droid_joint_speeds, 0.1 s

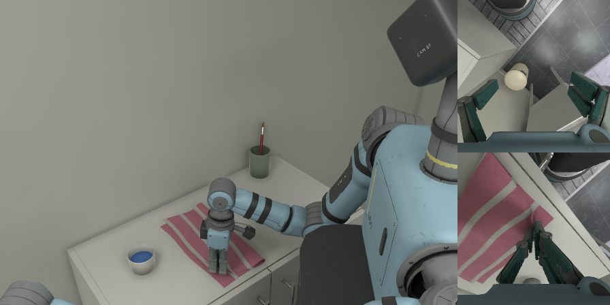R joints 16 9 97 10 -109 2, 390 -254 35, 6 2 -100, 0 100 2, 2. L joints 65 0 44 0 -110 0, 552 212 196, 0 0 -100, 0 100 0, 120. Torso joints 399. Camera 246 520 871, 12 -84 -53, -99 -13 -2

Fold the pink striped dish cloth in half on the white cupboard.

[-0.11, -0.02, 0.15, -0.03, -0.01, -0.05, 1.00, 0.00, 0.00, 0.01, 0.00, 0.00, 0.00, 0.00, 0.000]
